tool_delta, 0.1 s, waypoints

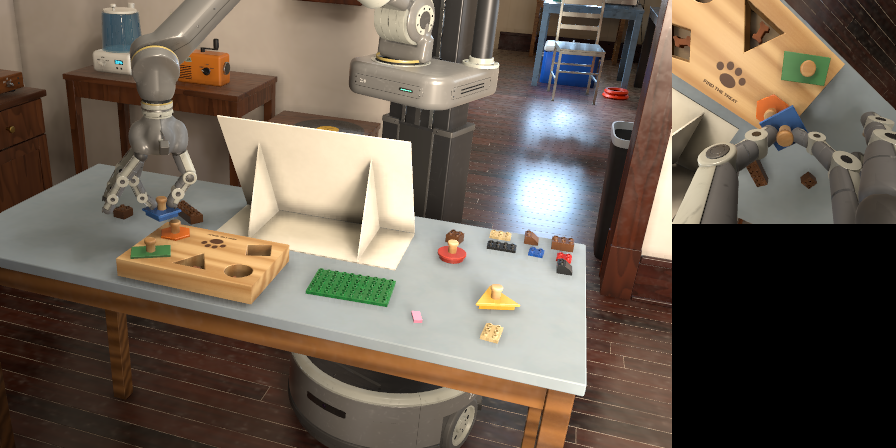R -331 557 1333, 0 100 -1, -96 -1 -29, 17, tips 0 -21 176, 30 106 171, 0 20 178, -30 106 171. Camera 677, 2 41 91, 100 -5 0

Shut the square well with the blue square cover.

R549429499501499467485t500503499i500500500m500496499r500499501
